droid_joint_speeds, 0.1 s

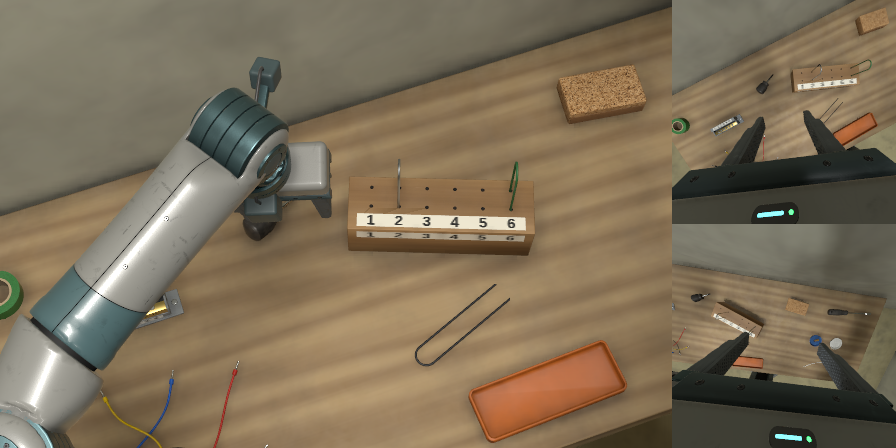R joints 103 24 -71 82 -81 115 -117, 633 -130 435, 0 0 -100, 0 -100 0, 128. L joints 98 63 -86 120 95 -85 39, 541 301 277, 17 -15 -97, -33 -94 9, 72. Torso joints 782. Camera 12 387 1381, 40 -11 -91, -32 -95 -3

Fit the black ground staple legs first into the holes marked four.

[0.00, 0.00, 0.00, 0.00, 0.00, 0.00, 0.00, 0.00, -0.54, 0.22, -0.09, 0.55, -0.65, 0.76, -0.23, 0.52, 0.000]
